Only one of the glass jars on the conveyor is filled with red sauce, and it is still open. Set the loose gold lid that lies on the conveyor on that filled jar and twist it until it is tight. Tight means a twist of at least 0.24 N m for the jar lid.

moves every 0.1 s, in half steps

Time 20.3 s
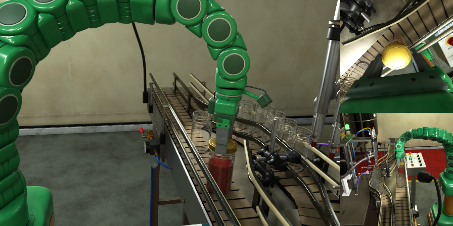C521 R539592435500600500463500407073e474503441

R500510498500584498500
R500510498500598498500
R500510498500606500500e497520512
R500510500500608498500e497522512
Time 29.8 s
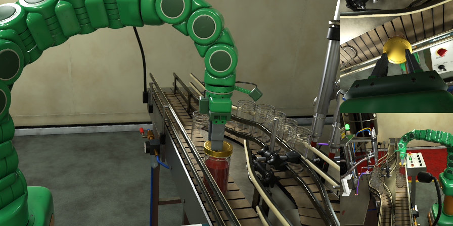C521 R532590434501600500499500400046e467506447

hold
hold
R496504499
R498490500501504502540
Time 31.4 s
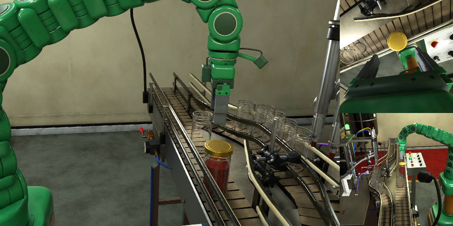C521 R532571434500600501497501400094e465499444

hold
hold
hold
hold
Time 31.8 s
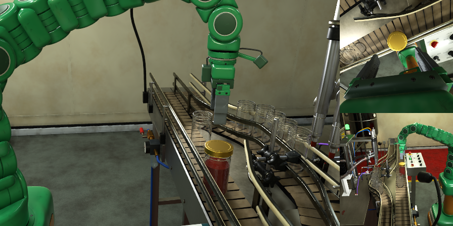C521 R532571434500600501497501400094e465499444

done
